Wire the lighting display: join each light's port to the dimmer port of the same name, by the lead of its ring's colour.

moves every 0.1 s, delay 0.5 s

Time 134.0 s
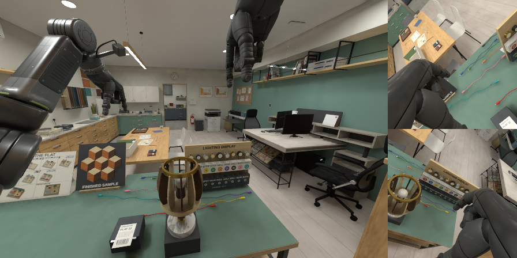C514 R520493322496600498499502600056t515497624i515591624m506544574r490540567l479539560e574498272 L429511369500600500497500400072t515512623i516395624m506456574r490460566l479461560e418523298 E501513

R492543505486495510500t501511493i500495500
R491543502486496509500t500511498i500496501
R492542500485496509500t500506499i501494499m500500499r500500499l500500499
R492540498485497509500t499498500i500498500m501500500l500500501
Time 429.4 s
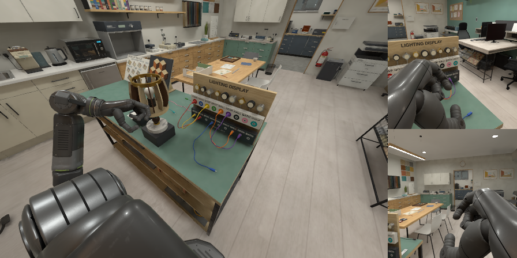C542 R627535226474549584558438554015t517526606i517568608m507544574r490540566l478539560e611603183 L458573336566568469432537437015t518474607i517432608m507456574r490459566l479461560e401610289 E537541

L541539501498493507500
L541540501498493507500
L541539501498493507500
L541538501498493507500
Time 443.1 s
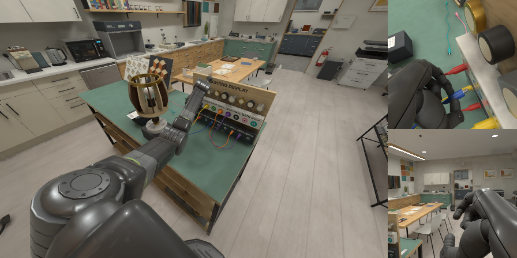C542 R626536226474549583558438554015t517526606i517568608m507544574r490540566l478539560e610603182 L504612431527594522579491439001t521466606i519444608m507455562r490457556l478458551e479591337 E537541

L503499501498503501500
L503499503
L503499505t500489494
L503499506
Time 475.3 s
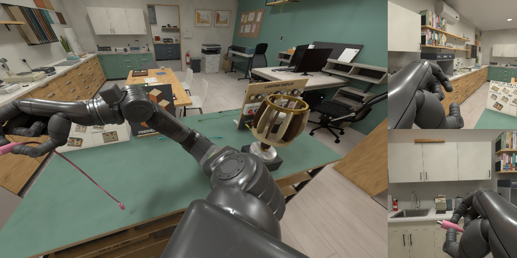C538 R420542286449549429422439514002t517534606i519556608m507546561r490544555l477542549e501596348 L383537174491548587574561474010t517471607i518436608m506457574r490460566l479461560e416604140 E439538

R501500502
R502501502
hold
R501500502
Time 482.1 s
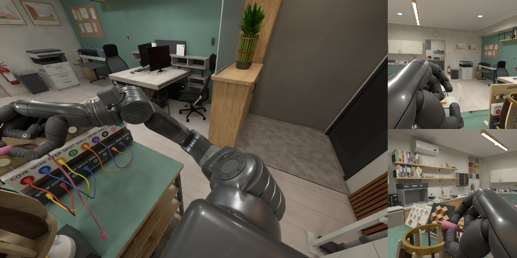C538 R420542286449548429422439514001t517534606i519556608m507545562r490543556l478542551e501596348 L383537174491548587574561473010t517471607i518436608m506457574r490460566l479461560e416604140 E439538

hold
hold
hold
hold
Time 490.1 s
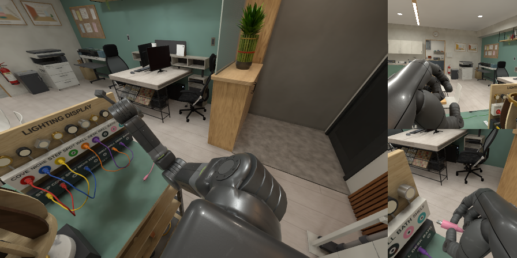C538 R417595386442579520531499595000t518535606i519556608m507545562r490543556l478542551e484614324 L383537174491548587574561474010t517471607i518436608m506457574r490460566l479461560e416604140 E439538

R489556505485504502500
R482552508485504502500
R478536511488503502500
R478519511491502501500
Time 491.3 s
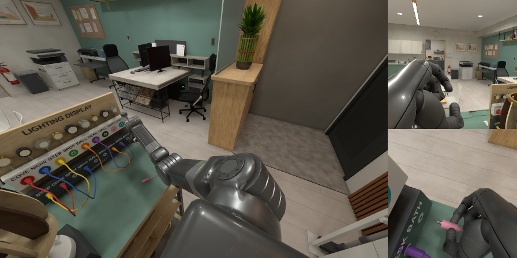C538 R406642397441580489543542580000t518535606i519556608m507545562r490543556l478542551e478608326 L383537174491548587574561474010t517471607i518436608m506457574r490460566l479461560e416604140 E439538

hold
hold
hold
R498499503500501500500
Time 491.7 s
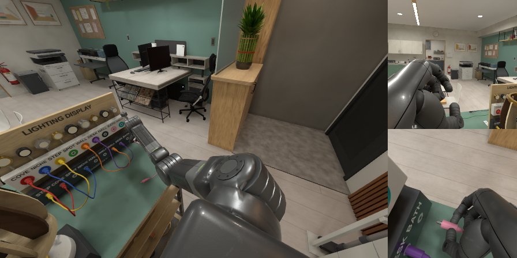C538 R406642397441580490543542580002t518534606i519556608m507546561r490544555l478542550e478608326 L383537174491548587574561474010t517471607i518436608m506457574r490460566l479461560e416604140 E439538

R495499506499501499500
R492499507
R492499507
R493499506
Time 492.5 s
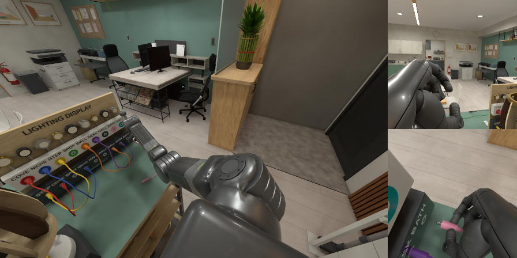C538 R404642399442580489544543579001t518534607i519555608m507545562r490544556l478542551e475604327 L383537174491548587574561474010t517471607i518436608m506457574r490460566l479461560e416604140 E439538

R497498502
R497498502500501500500
Rt502514493i503485490m500500501r500499500
R497498501t503517491i504483488
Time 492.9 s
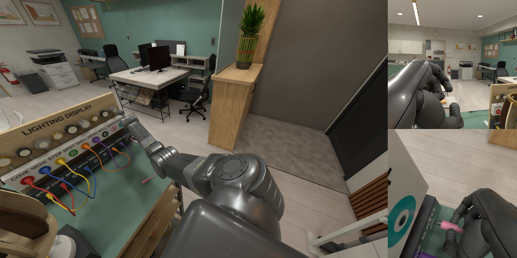C538 R401642400442581489544542579001t518534607i519555608m507545562r490544556l478542551e473600329 L383537174491548587574561474010t517471607i518436608m506457574r490460566l479461560e416604140 E439538

Rt504519489i505481486
Rt504522487i505479484
Rt505524484i506477481
Rt505525483i506476480
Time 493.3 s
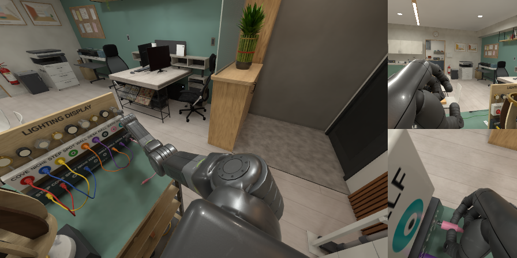C538 R400642401442581490545542579001t516534606i519555608m507545562r490544556l478542551e472598330 L383537174491548587574562474010t517471607i518436608m506457574r490460566l479461560e416604141 E439538

hold
Rt505525484
hold
hold
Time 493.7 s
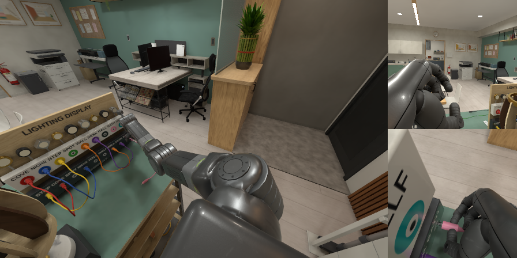C538 R400641401442581490545542578001t516534606i519555608m507545562r490543556l478542551e472598330 L383537174491548587574562474010t517471607i518436608m506457574r490460566l479461560e416604141 E439538

hold
hold
hold
R495496501500501501500
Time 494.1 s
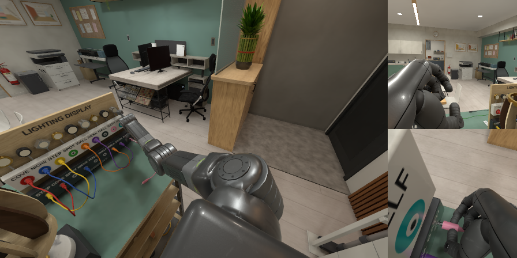C538 R400642401442581490545542578000t516535606i519556608m507545562r490543556l478542551e472598330 L383537174491548587574562474010t517471607i518436608m506457574r490460566l479461560e416604141 E439538

R492495501500502501500
R490495501501502501500
R488495501501502501500
R487495501
R487495502t507524483i506476481
hold
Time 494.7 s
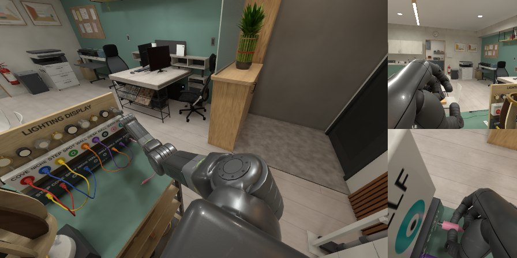C538 R399641401442581490546543578000t515535606i519556608m507545562r490543556l478542551e471597330 L383537174491548587574562474010t517471607i518436608m506457574r490460566l479461560e416604141 E439538

hold
hold
R489494500500500501500
R488493500
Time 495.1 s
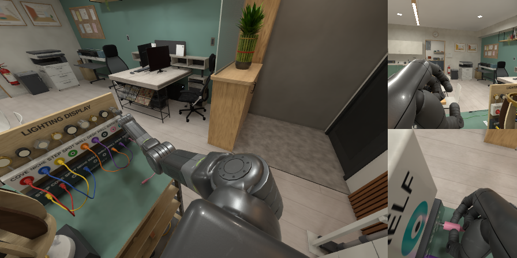C538 R398641401442581492549542577000t513536605i519556608m507545562r490543556l478542551e469595330 L383537174491548587574562474010t517471607i518436608m506457574r490460566l479461560e415604141 E439538

hold
hold
hold
R495494499
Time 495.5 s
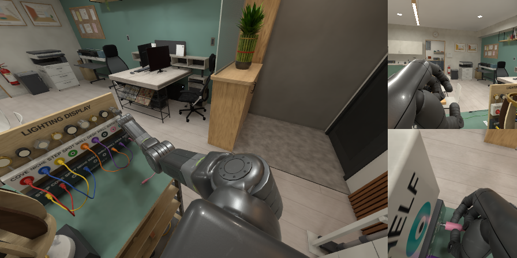C538 R397641402442581492549542577000t511537605i518556608m507545562r490543556l478542551e469595330 L383537174491548587574562474010t517471607i518436608m506457574r490460566l479461560e415604141 E439538

hold
hold
hold
R500496500501498501500
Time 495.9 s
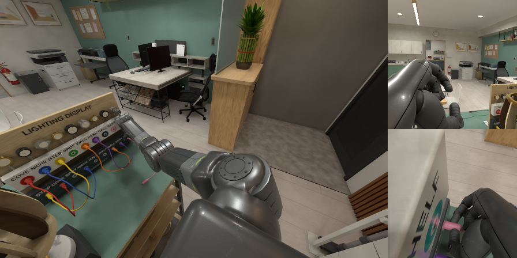C538 R397641401442581492549543576000t513536605i518557609m507545562r490543556l478542551e469593330 L383537174491548587574561473010t517471607i518436608m506457574r490460566l479461560e416604140 E439538

R503497500
R504498500
hold
R502498500500499500500
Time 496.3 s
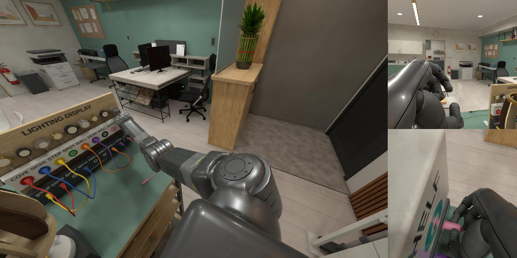C538 R396641401442581492549543576000t513536605i518557609m507545562r490543556l478542551e469593330 L383537174491548587574562473010t517471607i518436608m506457574r490460566l479461560e416604140 E439538

hold
hold
hold
Rt503513493i503486491
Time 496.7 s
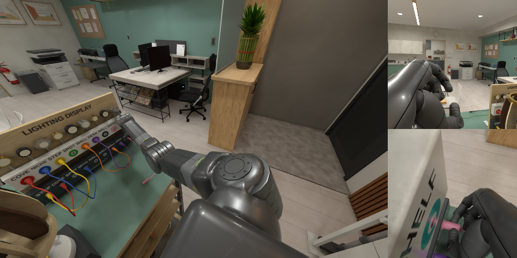C538 R397641401441581492547542577000t514536606i518557609m507545562r490543556l478542551e470595329 L383537174491548587574561473010t517471607i518436608m506457574r490460566l479461560e416604140 E439538

Rt499500500i500499500
Rt500499500i500501500
Rt500498500i500501500
Rt501498499i500501499
Rt500497499i500502499
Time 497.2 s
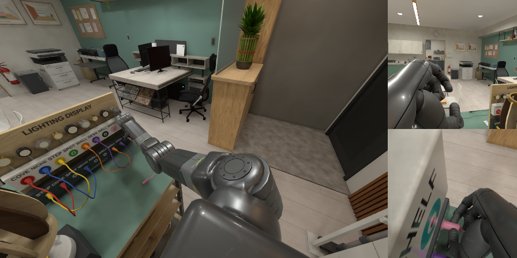C538 R397641401442581491547542578000t515536606i518557609m507545562r490543556l478542551e470595329 L384537174491548587574561473010t517471607i518436608m506457574r490460566l479461560e416604140 E439538

Rt501492501i499509498m500499504r500499504l500498503
Rt502490501i499511498m500499506
Rt502495500i499507499r500498507l501498506
Rt502499500m499500506l500500504
Rm499500506r500500503l500499503
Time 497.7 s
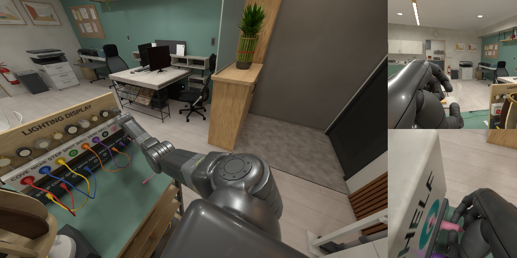C538 R397641401442581491547542578004t515533606i518559609m507545562r490543556l478542551e470595330 L383537174491548587574561474010t517471607i518436608m506457574r490460566l479461560e416604140 E439538

R501498500r500500502l500500502
R503493499501498500500m500500503r500500502
R507483497502494500500l501500502
R514474493503489499500r500500502
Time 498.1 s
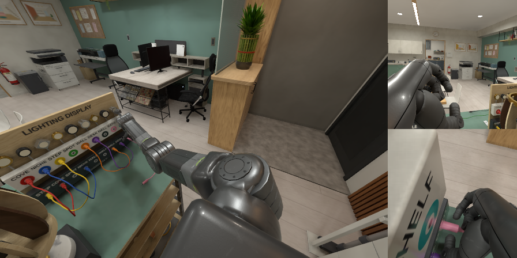C538 R397641401442581491547542578017t516525606i517569607m507544568r490541561l478540555e470595330 L383537174491548587574561474010t517471607i518436608m506457574r490460566l479461560e416604140 E439538

R522466487505484498500r500499501
R528471476506481498500
R531484465506480499500
R533495458506479499500
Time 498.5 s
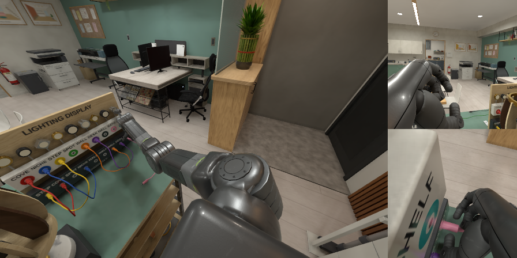C538 R398639401442581491546542579015t517526607i517568608m506544574r490541564l478540558e471597329 L383537174491548587574561474010t517471607i518436608m506457574r490460566l479461560e416604140 E439538

R533499455506479500500e540539484
R532500455506480500500
R532501455506480500500
R532500456506479501500
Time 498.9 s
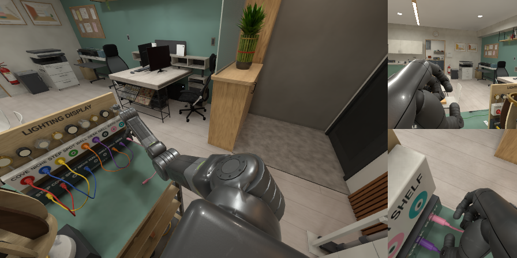C538 R406628394446583485529535589015t517526607i517568608m506544574r490540566l479539559e480610325 L383537174491548587574561473010t517471607i518436608m506457574r490460566l479461560e416604140 E439538

R532500456506479501500
R531500456506479502500
R531501455505479502500
R531501456505480502500
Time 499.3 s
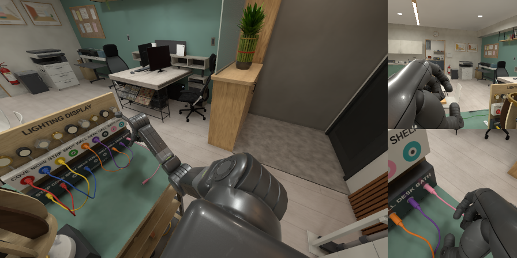C538 R419628376452585479503526596015t517526607i517568608m506544574r490540566l479539559e495623319 L383537174491548587574561473010t517471607i518436608m506457574r490460566l479461560e416604140 E439538

R531502456505480503500
R530505458505480503500
R529510460504479504500
R519522471504479504500
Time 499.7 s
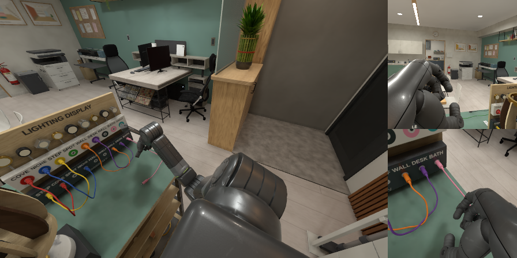C538 R431628358457586474476517596015t517526607i517568608m506544574r490540566l479539559e511631311 L383537174491548587574562474010t517471607i518436608m506457574r490460566l479461560e416604140 E439538

R504537489504480504500
R493542503503483504500
R490537508502486503500
R492523507502492502500
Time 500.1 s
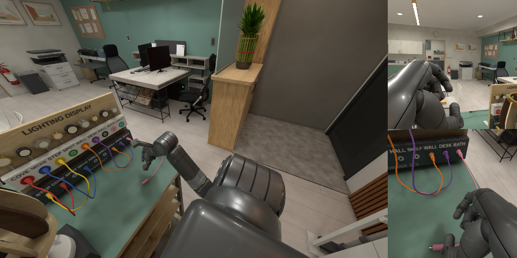C538 R443629341461587469451509587015t517526607i517568608m506544574r490540566l479539559e529635303 L383537174491548587574562474010t517471607i518436608m506457574r490460566l479461560e416604141 E439538

R496511505501496501500
hold
hold
hold
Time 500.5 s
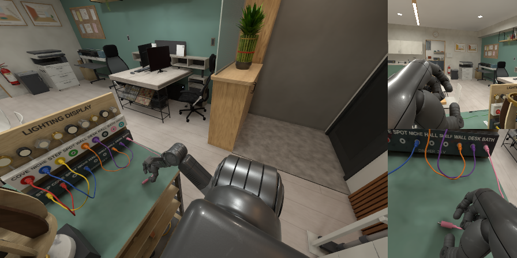C538 R444642336465587464430501571015t517526607i517568608m506544574r490540566l479539559e539634300 L383537174491548587574562474010t517471607i518436608m506457574r490460566l479461560e415604141 E439538

hold
hold
R499500501
hold
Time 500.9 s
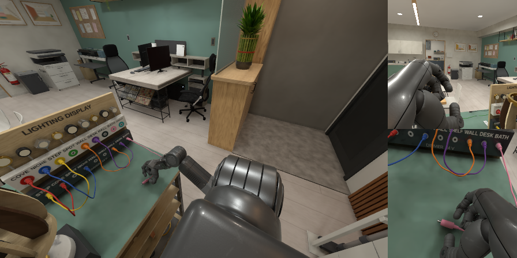C538 R443646337466587463426500567015t517526607i517568608m506544574r490540566l479539559e539634300 L383537174491548587574562474010t517471607i518436608m506457574r490460566l479461560e416604141 E439538

R499500501
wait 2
R495506503
R491512505
R488518506
R489520506500501500500
R492519504
R497514502
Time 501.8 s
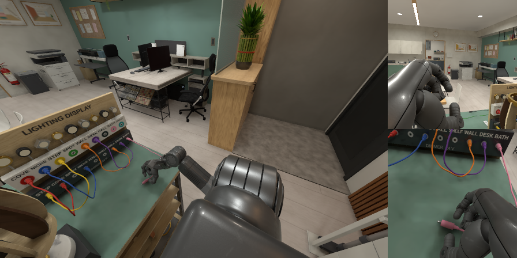C538 R443646337466587463426500567015t517526607i517568608m506544574r490540566l479539559e539634301 L383537174491548587574562474010t517471607i518436608m506457574r490460566l479461560e416604141 E439538

R500507501
hold
R500502501
hold
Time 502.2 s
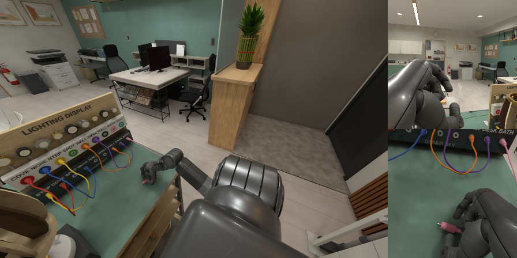C538 R439653339466587463426500568015t517526607i517568608m506544574r490540566l479539559e536635300 L383537174491548587574562474010t517471607i518436608m506457574r490460566l479461560e416604141 E439538

hold
Rt500504500i501495500
hold
hold
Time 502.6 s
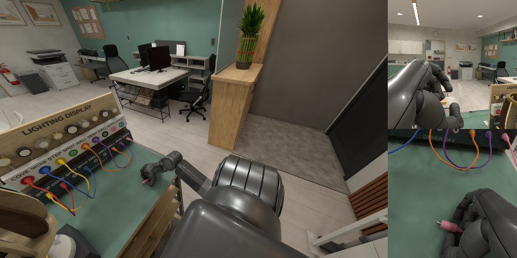C538 R438656339466587464426499568015t518526606i517568607m506544574r490540566l479539559e536635300 L383537174491548587574562474010t517471607i518436608m506457574r490460566l479461560e416604141 E439538

Rt499503500i500495500
Ri500495500
hold
Rt499503500i500495500
R500501501i501495500
Rt500504500
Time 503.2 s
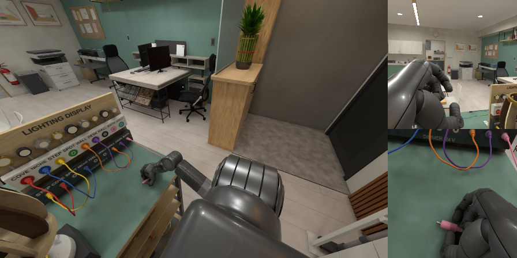C538 R438656339466587464426499568009t518530606i518563608m506544574r490540566l479539559e536635300 L383537174491548587574562474010t517471607i518436608m506457574r490460566l479461560e416604141 E439538

Rt500503499i501497498
Rt501513493i502488492m500500498r500501498l500500499
Rt502521487i504481485m500500497r500500497l500500497
Rt503523485i504478484
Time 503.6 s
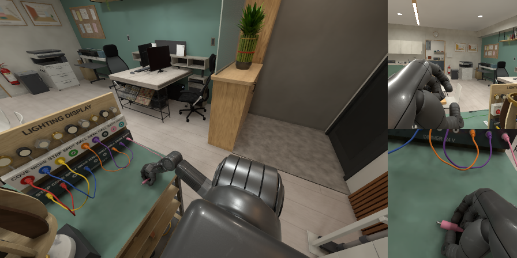C538 R438656339466587464426499568004t518532606i518558608m506544574r490540566l479539559e536635300 L383537174491548587574562474010t517471607i518436608m506457574r490460566l479461560e416604141 E439538

Rt503523485m500500497r500500497
Rt504524484i504477483m500500497r500500497l501501498
Rt503522487i505479486m500500497l501501498
Rt503524484i505477483m500500497r500500497l501501498
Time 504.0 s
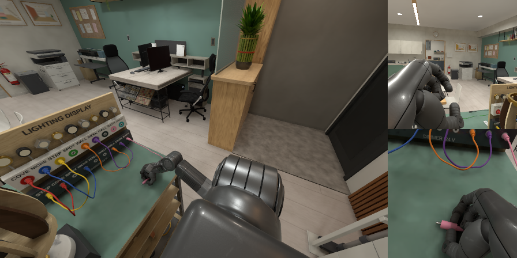C538 R438656339466587464426500568001t518534605i522556607m506544572r490540564l479540558e536635300 L383537174491548587574562474010t517471607i518436608m506457574r490460566l479461560e416604141 E439538

Rm500500497l500500498
Rt504525483i506476482m500500497r500501497l500500498
R500500501499501500500m500500497l500500498
R500492501499504499500
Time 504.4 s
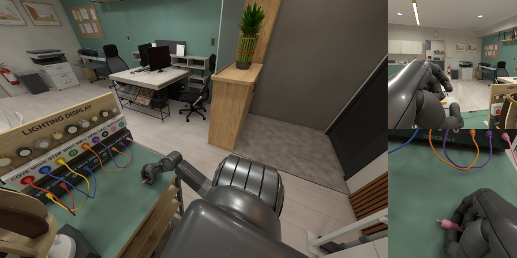C538 R438656339466587464426499568000t518535605i519556607m506544569r490540561l479540555e536635300 L383537174491548587574562474010t517471607i518436608m506457574r490460566l479461560e416604141 E439538

R499483502498508497500m500501498r499501498l500501499
R495472507497513496500t503521486i505479485m500501498l500501499
R491467513496517495500t502517490i504482489m500501498r499501498l500501498
R486466520496519495500t502513493i503486492m500501498r500501498l500501498
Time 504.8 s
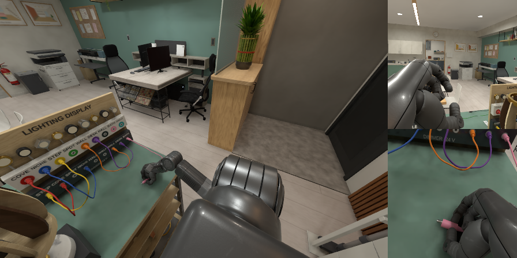C538 R438656339466587464427500568000t517536606i519556607m506544565r491541558l479540553e536635299 L383537174491548587574562474010t517471607i518436608m506457574r490460566l479461560e416604141 E439538

R483469524496519495500l500501499
R480471527495519496500r500502500
R480472528495519496500t502512493i503487492m500500501
R480474528494519496500
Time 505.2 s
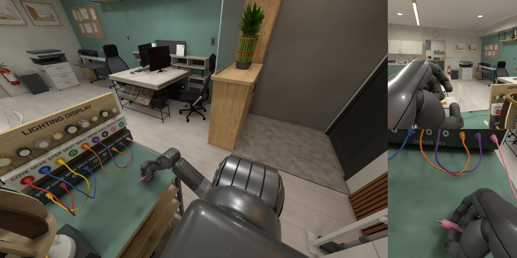C538 R437647341464587466439506579000t517535606i519556608m506545563r490542556l478542551e529636300 L383537174491548587574562474010t517471607i518436608m506457574r490460566l479461560e416604141 E439538

R480474528494518496500
R480474528494518497500e465479528
R480473528495519497500e469476530
R481474529495519497500
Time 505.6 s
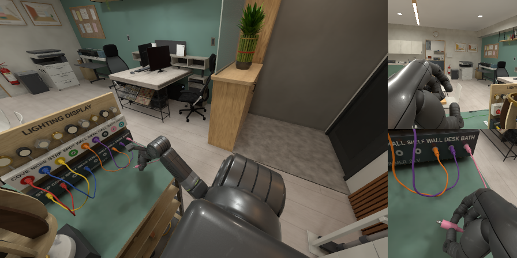C538 R430635351461587470462514591001t518535606i519556608m506546561r490543555l478543550e513633307 L383537174491548587574562474010t517471607i518436608m506457574r490460566l479461560e416604141 E439538

R481474528494519498500
R480474528493519499500
R480474528493519499500
R479476529494519499500
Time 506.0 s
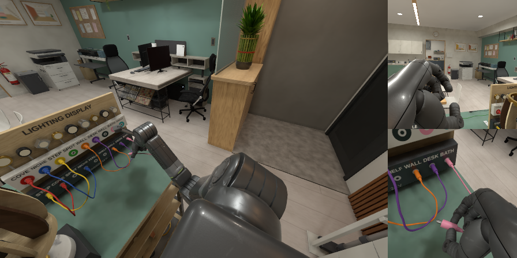C538 R422625362458587473487523596001t518535606i518556608m506545562r490544555l478543550e498626317 L383537174491548587574561474010t517471607i518436608m506457574r490460566l479461560e416604141 E439538

R478479529494519500500
R476492527494519501500t501514493i503486491l500499501
R476504524494519501500t501516491i503484489
R481513517495516501500t502519489i504482487
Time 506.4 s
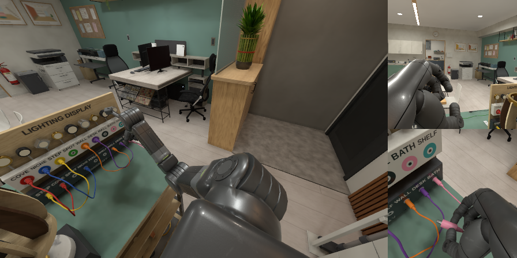C538 R413615373454585477512532594001t518535606i518556608m506545562r490544555l478543550e483614323 L383537174491548587574561474010t517471607i518436608m506457574r490460566l479461560e416604140 E439538

R488514510497511501500t503521487i505480485
R495511504t503523485i504478483
R499504501500502500500t502520488i504481486l501501500
Rt502515492i504484490m500500499r500500499l500501499
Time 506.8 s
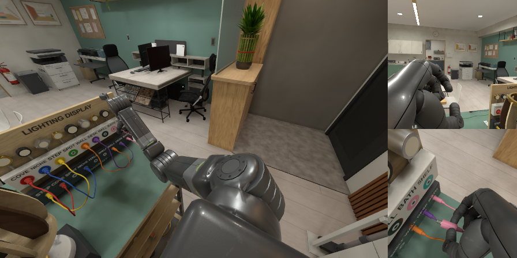C538 R404611384448584482535540585001t518535606i519556608m506545562r490544556l478542551e472601326 L383537174491548587574561474010t517471607i518436608m506457574r490460566l479461560e416604140 E439538

R502499500t501512494i502487492
Ri503487492
hold
hold
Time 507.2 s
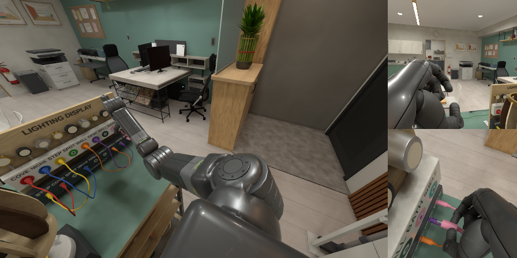C538 R400615386446583485543542580001t518535606i519556608m506546562r490544556l478542551e469598326 L383537174491548587574561474010t517471607i518436608m506457574r490460566l479461560e416604140 E439538

R503499501
R504498501
Rm500500501r500500501l501499501
R502499500
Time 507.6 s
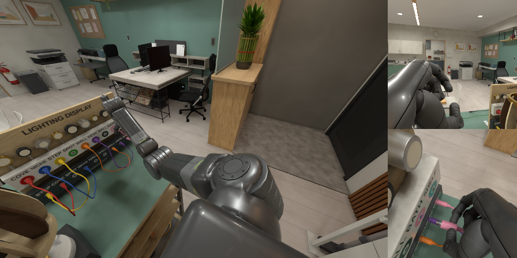C538 R400615386446583485543542580001t517535606i519556608m506545562r490544555l477543550e469598326 L383537174491548587574561474010t517471607i518436608m506457574r490460566l479461560e416604140 E439538

hold
hold
R497497503499500500500
R494495505499500499500
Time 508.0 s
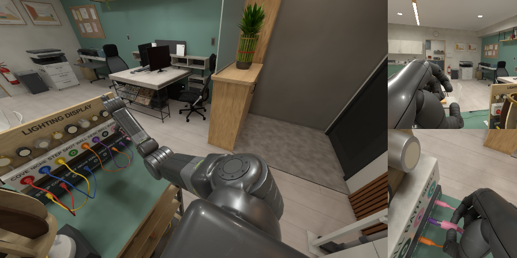C538 R401615386446583485543542580001t517535606i519556608m506545562r490544555l477542550e470599326 L383537174491548587574561474010t517471607i518436608m506457574r490460566l479461560e416604140 E439538

R492495506499500499500
R492497506499501499500
R493498506
R494498505500500500500
